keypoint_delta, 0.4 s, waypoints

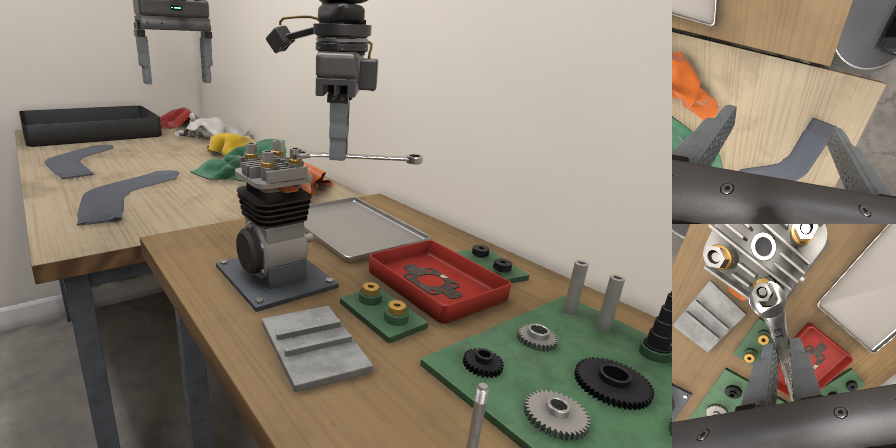R 8 139 613, 0 100 0, 12 -1 99, 13. L -270 74 849, 0 100 1, -84 0 -55, 90. Base. Camera 339, 1 37 93, 100 -3 0

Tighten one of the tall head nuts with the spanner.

R497499498500501512498501485 L499500499 B500500500
